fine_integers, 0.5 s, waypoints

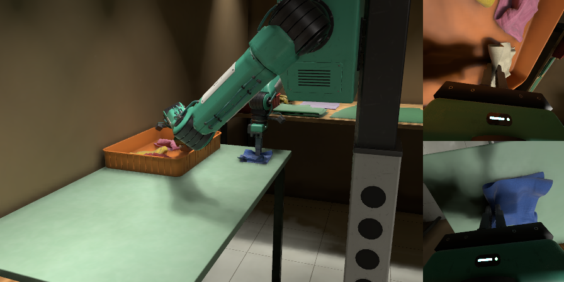R 317 -321 15, 0 5 -100, -5 100 5, 9. L 573 -232 40, 0 -65 -76, 0 -76 65, 10. Base. Camera -103 1239 489, 36 -90 -26, -93 -37 -1
31727,-32072,1457,-732,31341,843,948,57281,-23163,3972,24303,2,-33,963,0,0,0

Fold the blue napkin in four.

31727,-32062,1456,-735,31339,844,711,57578,-24503,2942,24300,16,-32,737,9,-5,-2
